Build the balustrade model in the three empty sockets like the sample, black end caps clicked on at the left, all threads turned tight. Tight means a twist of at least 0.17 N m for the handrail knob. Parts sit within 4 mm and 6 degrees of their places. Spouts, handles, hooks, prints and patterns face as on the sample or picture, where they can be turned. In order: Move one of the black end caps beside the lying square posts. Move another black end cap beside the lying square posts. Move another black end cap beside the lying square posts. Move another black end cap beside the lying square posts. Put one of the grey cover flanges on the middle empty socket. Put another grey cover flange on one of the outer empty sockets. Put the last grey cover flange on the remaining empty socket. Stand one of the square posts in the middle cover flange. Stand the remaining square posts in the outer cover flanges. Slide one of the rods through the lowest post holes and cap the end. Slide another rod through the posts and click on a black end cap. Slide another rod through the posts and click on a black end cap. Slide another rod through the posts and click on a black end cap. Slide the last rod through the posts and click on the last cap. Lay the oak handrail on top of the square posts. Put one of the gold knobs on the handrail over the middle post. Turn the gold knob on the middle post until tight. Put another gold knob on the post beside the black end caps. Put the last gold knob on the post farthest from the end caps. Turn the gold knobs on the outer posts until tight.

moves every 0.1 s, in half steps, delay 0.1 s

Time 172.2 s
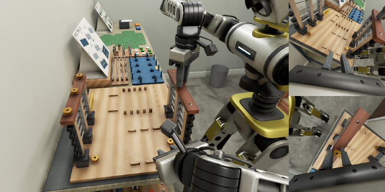C535 R532578388501600500439500421023e529528460 L515597334477563575593490536024e598573287

R500500502502546502500
R500498500502586500500
R500498502502608500500
R500498502502612500500
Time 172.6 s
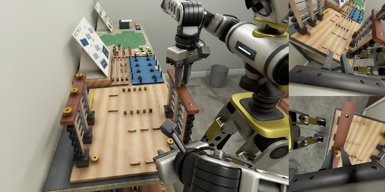C535 R531578388500600500412500452023e530527460 L515597334477563575593490536024e598573287

R502498502502612500500e516468499
R502498502502612500500
R502498500502610500500
R500498500502610500500
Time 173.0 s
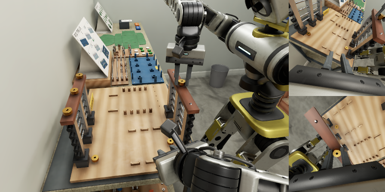C535 R532578388500600500405500531023e533521461 L515597334477563575593490536024e598573287

R500498500500612500500e522468494
R502498502500612500500
R502498502500612500500
R500498500500612498500
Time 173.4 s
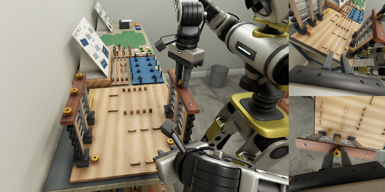C535 R532578388500600500457500590023e537514460 L515597334478563575593490536024e598573287

R500498500502612498500
R502498500502610500500e533466486
R502498500500610500500
R502498500500612500500
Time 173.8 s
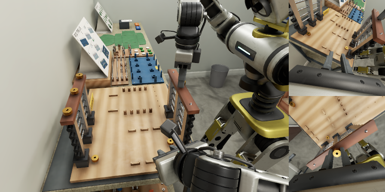C535 R532578388500600500536500593023e542508458 L515597334477563575593490536024e598573287

R500498500500612498500
R500500500500604498510
R500498500500566498500
hold
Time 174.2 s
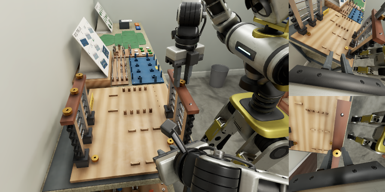C535 R532578388500600499591500542033e549502456 L515596334477563575593490536024e598573287

R500500500500504500500
R500502500500492500500
R500500500500454500500
R500500500500414500500
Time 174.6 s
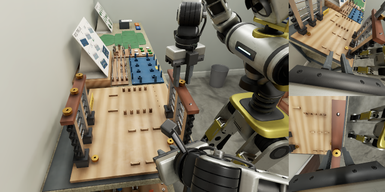C535 R532578388500600500590500543033e550502455 L515597334477563575593490536024e598573287

R500500502500394500500
R500500502500390500500e471526511
R500500500500390500500
R500500500500390500500
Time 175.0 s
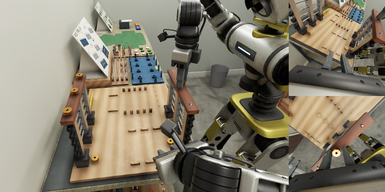C535 R532578389501600500535500594033e544507458 L515597334477563574593490536024e598573287

R500502500500390500500
R500502500500390500500
R500500500500390500500
R498500500500390500500
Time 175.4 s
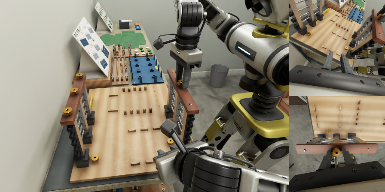C535 R532578388501600500457500590033e538514459 L515597334477563574593490536024e598573287

R500500500500390500500e483524505
R500500500500390500500
R500500500500390500500
R500500500498390500500
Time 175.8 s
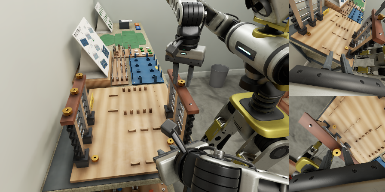C535 R532578388500600501405500532033e533519460 L515596334477563574593490536024e598573287

R500500500500390500500
R500500500500390500500
R500500500500390500500e490520498
R500500500500390500500
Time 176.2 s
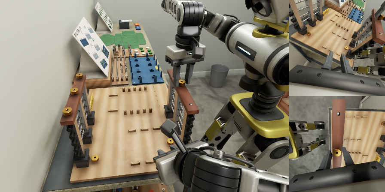C535 R532578388500600500411500453033e530526460 L515597334477563574593490536024e598573287

R500500500500390500500
R500502500500390500500
R500500500500390500500
R500500500500390500500
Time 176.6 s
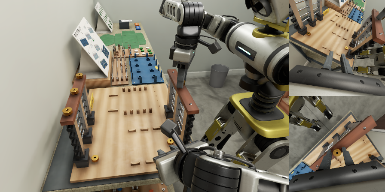C535 R531578388499600500472500404033e528531460 L515597334477563574593490536024e598573287

R500500500500390500500e494516497
R500500500500390500500
R500500500502390500500
R500500500500398500500
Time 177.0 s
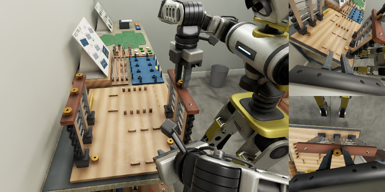C535 R531578389500600500550500413033e526535460 L515596334477563574593490536024e598573287

R500502500500434500500
hold
hold
R500500500500500500485
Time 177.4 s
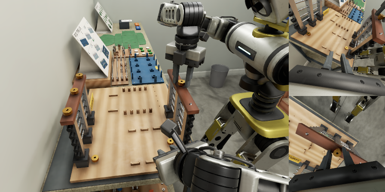C535 R531578388500600499579500439033e526538459 L515597334477563574593490536024e598573287

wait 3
R500500500500500500491
hold
hold
R500500500500546500500
R500500500500590500500
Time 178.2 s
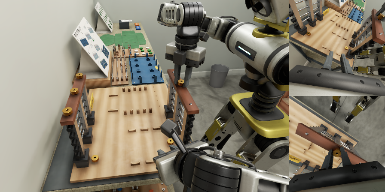C535 R531578388500600499579500439024e526538459 L515597334477563574593490536024e598573287

R500500500500608500500e507476503
R500500500500610500500
R500500500500612500500
R500500502500610500500
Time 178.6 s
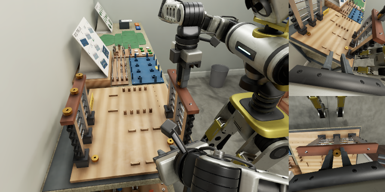C535 R532578388500600500520500402024e527534460 L515597334477563575593490536024e598573287

R500500502500610500500
R500500502500610500500
R500500500502610500500e512472500
R500500500502610500500
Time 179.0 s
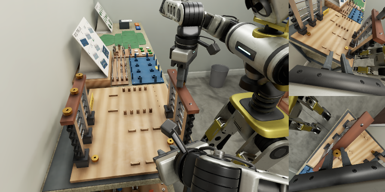C535 R532578388500600500443499418024e528530461 L515597334477563575593490536024e598573287

R500500500502610500500
R500500502500610500500
R500500502500612500500
R500500502500612500500e516468499
